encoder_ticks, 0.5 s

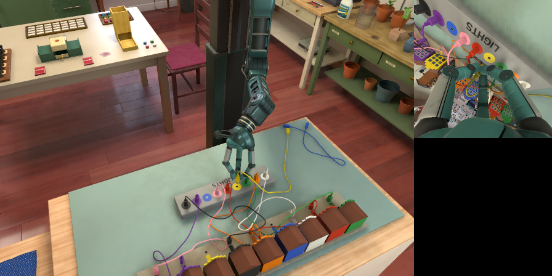R joints 25 9 93 -46 -56 -94, 504 -280 936, 49 -27 -83, 6 96 -28, 3, tips 0 -14 152, 1 1 151, -13 7 152. Torso joints 789. Base. Camera 1037 -615 1708, -66 28 -70, 39 92 0
2336,2145,3102,1521,1406,976,3,0,-14,152,1,1,151,-13,7,152,789,0,0,2048

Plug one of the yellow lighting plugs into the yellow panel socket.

2336,2147,3081,1512,1414,991,0,0,-8,149,-4,-2,147,-4,3,148,789,0,0,2048
